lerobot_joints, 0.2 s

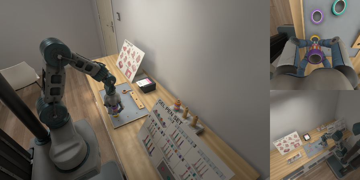R joints -97 85 18 128 0 34 56, 341 231 73, 1 1 -100, 72 -69 0, 36, tips 0 -27 157, 28 0 157, 0 27 157, -27 0 157. Torso joints 581. Base. Camera 218 -404 757, 31 71 -64, 89 -44 -5
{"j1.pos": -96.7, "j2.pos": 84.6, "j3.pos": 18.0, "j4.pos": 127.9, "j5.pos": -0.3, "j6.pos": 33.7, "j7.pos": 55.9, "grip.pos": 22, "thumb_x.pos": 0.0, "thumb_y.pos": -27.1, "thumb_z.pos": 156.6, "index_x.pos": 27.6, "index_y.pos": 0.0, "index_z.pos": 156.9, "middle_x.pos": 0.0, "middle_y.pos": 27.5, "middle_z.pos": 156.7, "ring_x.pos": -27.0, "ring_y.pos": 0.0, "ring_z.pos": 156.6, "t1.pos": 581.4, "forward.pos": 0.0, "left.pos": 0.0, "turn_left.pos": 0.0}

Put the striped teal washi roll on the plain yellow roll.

{"j1.pos": -96.9, "j2.pos": 83.2, "j3.pos": 20.6, "j4.pos": 127.5, "j5.pos": -0.3, "j6.pos": 31.5, "j7.pos": 55.8, "grip.pos": 13, "thumb_x.pos": 0.0, "thumb_y.pos": -22.0, "thumb_z.pos": 154.6, "index_x.pos": 18.5, "index_y.pos": 0.0, "index_z.pos": 153.5, "middle_x.pos": 0.0, "middle_y.pos": 18.5, "middle_z.pos": 152.8, "ring_x.pos": -18.1, "ring_y.pos": 0.0, "ring_z.pos": 152.8, "t1.pos": 581.4, "forward.pos": 0.0, "left.pos": 0.0, "turn_left.pos": 0.0}
